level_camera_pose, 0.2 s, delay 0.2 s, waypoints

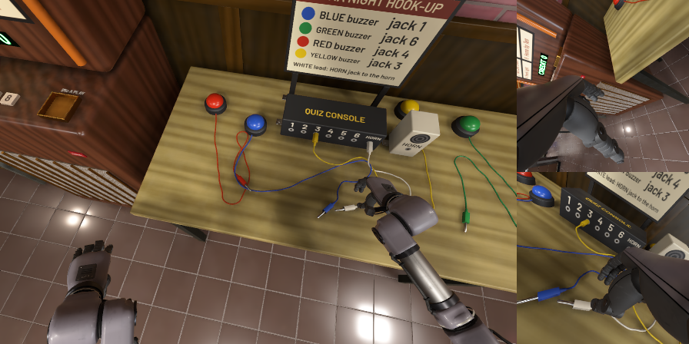R 327 745 237, -16 99 0, 11 2 99, 36, tips 15 21 124, 23 72 125, 5 72 125, -11 40 66, -27 38 59. L -406 687 17, -40 92 -5, 17 2 -98, 96, tips 15 12 123, 26 -105 124, 5 -106 125, -16 -106 122, -40 -102 103. Base. Camera 819, 0 92 40, 100 0 0
R582686309484599500511502599036t500500500i500500500m500500500r500500500l500500500 L398672254460592495517502402096t500500500i500500500m500500500r500500500l500500500 B500500500

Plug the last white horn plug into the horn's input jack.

R579694304484599498484500599036 L398672254460592494517502402096
